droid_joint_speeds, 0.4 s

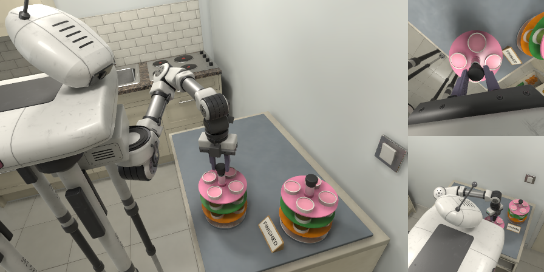R joints -65 113 60 138 54 91 -140, 498 -65 246, 1 0 -100, 87 -50 0, 34. Torso joints 686. Base. Camera 363 -662 808, 13 81 -58, 97 -23 -11

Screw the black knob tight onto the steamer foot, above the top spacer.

[0.03, -0.05, 0.06, 0.03, 0.07, -0.01, 0.13, 1.00, 0.000, 0.000, 0.000, 0.000]
